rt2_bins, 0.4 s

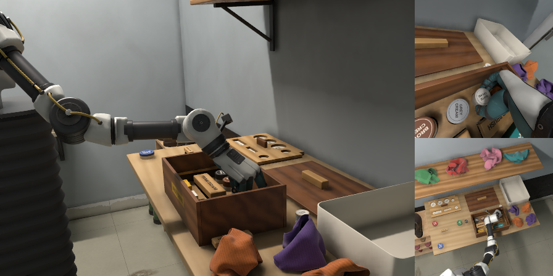R 495 -637 48, 17 9 -98, 43 -90 -1, 37, tips 14 20 124, 24 71 125, 6 72 125, -10 43 56, -22 41 51. Base. Camera -71 -1401 476, 49 83 -27, 85 -52 -6

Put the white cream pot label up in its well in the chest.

0 128 128 125 128 128 128 196 127 119 130 128 133 129 128 131 129 128 128 128 128 128 128 128 128 128
